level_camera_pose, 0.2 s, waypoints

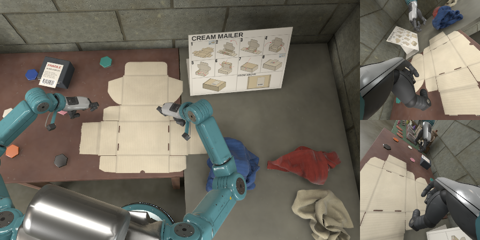R -34 1208 414, 0 100 -1, -85 0 53, 26, tips 16 18 106, 17 75 107, 6 44 74. L -373 1208 438, 0 100 -1, -91 -1 -41, 25, tips 16 -19 106, 16 -75 108, 6 -43 74. Base. Camera 1384, 0 95 32, 100 0 0
R491802353500600499415500553026t500500500i500500500m500500500 L407802360500600499409499459025t500500500i500500500m500500500 B500500500

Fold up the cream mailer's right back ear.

R491806353500600500415500553026m500500501 L407806360500600499409499460025i500499500m500500501
